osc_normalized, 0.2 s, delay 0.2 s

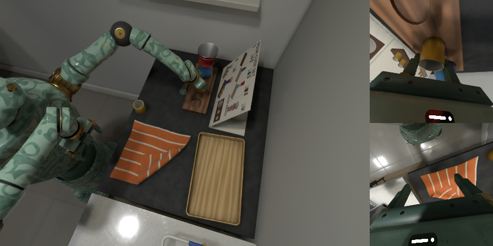R 345 53 205, 0 0 -100, 0 100 0, 110. L 614 576 67, 24 43 -87, -87 50 0, 54. Base. Camera 791 -39 925, -18 39 -90, 92 38 -2

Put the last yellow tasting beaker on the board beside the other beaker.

[0.000, 0.000, 0.000, 0.000, 0.000, 0.000, -1.00, -0.001, 0.000, 0.003, 0.000, 0.000, 0.000, -0.41, 0.000, 0.000, 0.000]
